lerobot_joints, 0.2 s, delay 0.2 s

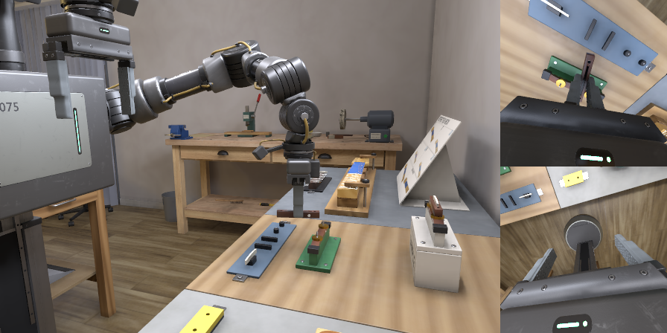R joints 160 11 -124 117 -41 54 -161, 376 -91 334, 0 0 -100, 0 -100 0, 110. L joints 111 23 -119 85 -72 21 -15, 591 236 98, 0 0 -100, -26 97 0, 12. Torso joints 684. Base. Camera 779 -487 339, -38 91 -19, 92 38 -3
{"right_j1.pos": 159.9, "right_j2.pos": 11.1, "right_j3.pos": -123.6, "right_j4.pos": 116.6, "right_j5.pos": -40.8, "right_j6.pos": 53.7, "right_j7.pos": -160.8, "right_grip.pos": 100, "left_j1.pos": 111.3, "left_j2.pos": 23.3, "left_j3.pos": -119.0, "left_j4.pos": 84.9, "left_j5.pos": -71.6, "left_j6.pos": 21.3, "left_j7.pos": -14.9, "left_grip.pos": 11, "t1.pos": 684.3, "forward.pos": 0.0, "left.pos": 0.0, "turn_left.pos": 0.0}

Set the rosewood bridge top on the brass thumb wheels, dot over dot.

{"right_j1.pos": 159.8, "right_j2.pos": 11.1, "right_j3.pos": -123.6, "right_j4.pos": 116.6, "right_j5.pos": -40.7, "right_j6.pos": 53.6, "right_j7.pos": -160.8, "right_grip.pos": 100, "left_j1.pos": 109.3, "left_j2.pos": 19.2, "left_j3.pos": -119.8, "left_j4.pos": 72.5, "left_j5.pos": -73.2, "left_j6.pos": 24.2, "left_j7.pos": 31.4, "left_grip.pos": 6, "t1.pos": 685.0, "forward.pos": 0.0, "left.pos": 0.0, "turn_left.pos": 0.0}
